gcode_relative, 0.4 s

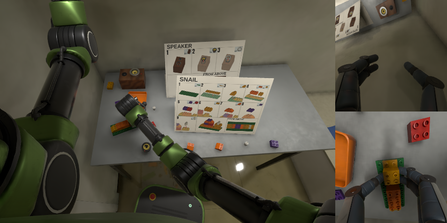R 461 275 787, -4 -3 -100, -82 -56 5, 25, tips 0 -20 143, 12 21 146, -12 21 146. L 735 458 1337, 46 -14 -88, 17 98 -7, 56, tips 0 37 146, 12 -36 147, -12 -36 147. Base. Head 12 59. Camera 99 15 1560, 50 11 -86, 21 -98 0

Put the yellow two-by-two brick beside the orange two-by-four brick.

T1 G91 G1 X0.0 Y0.5 Z8.3 A0.0 B0.0 C0.0 S11.2
T1 M100 (thumb) 0.0 -29.1 13.5
T1 M100 (index) 0.0 27.7 12.7
T1 M100 (middle) 0.0 26.3 11.3
